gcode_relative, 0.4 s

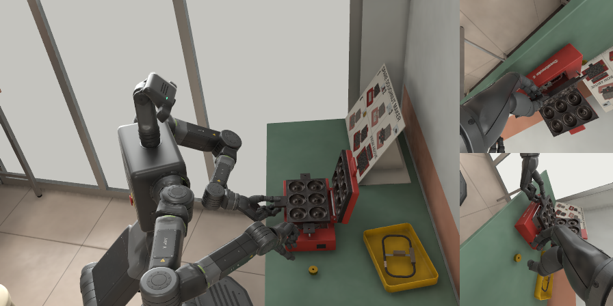R 326 -373 126, 44 -17 -88, 38 93 0, 30, tips 15 24 124, 24 69 126, 6 69 125, -10 40 66, -22 39 59. L 379 -130 96, 90 -35 25, -23 9 97, 4, tips 15 -41 124, 23 -59 125, 5 -60 125, -10 -43 56, -22 -42 50. Base. Camera -36 -1360 1372, 17 76 -62, 94 -31 -12

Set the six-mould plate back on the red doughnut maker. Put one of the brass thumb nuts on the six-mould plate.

T1 G91 G1 X0.0 Y0.0 Z0.0 A0.0 B0.0 C0.0 S30.4
T2 G91 G1 X0.2 Y-0.3 Z-8.4 A0.0 B-0.3 C-0.5 S0.0
